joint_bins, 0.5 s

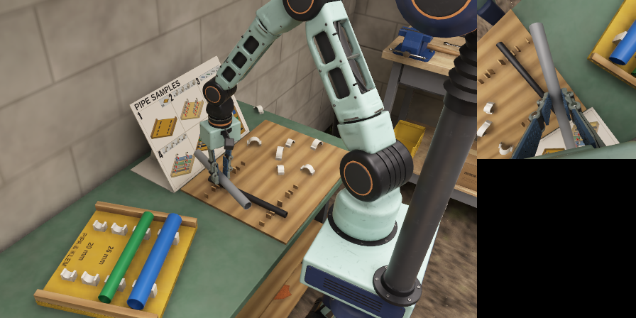R joints 25 33 14 115 -15 33 27, 458 -102 114, 0 -1 -100, 45 89 -1, 24. Torso joints 431. Base. Camera -70 749 943, 38 -69 -61, -87 -50 2

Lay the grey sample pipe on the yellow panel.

68 140 118 101 137 142 221 29 128 128 128 128
